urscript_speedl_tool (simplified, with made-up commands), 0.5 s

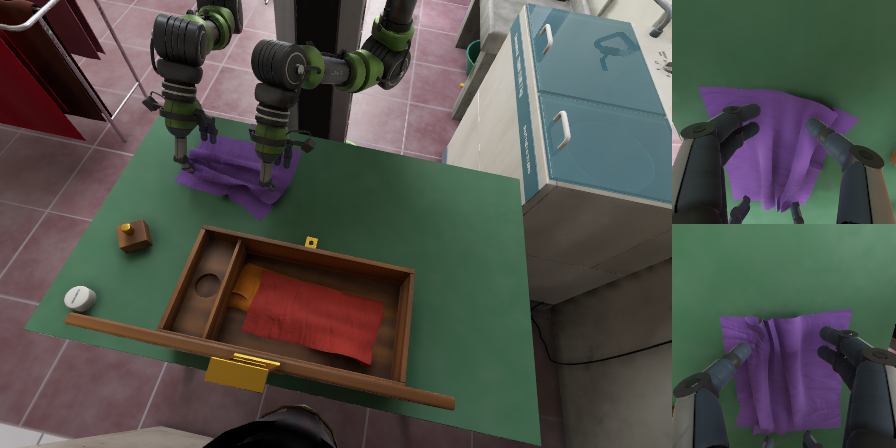R -265 621 507, 0 100 1, 24 -1 97, 75, tips 0 -46 146, 12 47 147, -12 45 147. L -86 613 450, 0 100 1, -26 1 -97, 50, tips 0 33 146, 12 -34 147, -12 -35 147. Base. Camera 651, 7 88 47, 100 -8 0

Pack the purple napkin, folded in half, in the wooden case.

right: speedl(in_tool([-0.001, -0.011, -0.001, 0.00, 0.00, 0.00]), a=5)
right: rq_move(94)
right: set_thumb([0.000, 0.004, 0.002])
right: set_index([0.000, -0.006, 0.002])
right: set_middle([0.000, 0.000, 0.000])
left: speedl(in_tool([-0.002, 0.024, -0.007, 0.01, 0.00, 0.03]), a=5)
left: rq_move(185)
left: set_thumb([0.000, -0.003, 0.000])
left: set_index([0.000, 0.006, 0.000])
left: set_middle([0.000, 0.007, -0.002])
set_base([0.000, 0.000, 0.000])
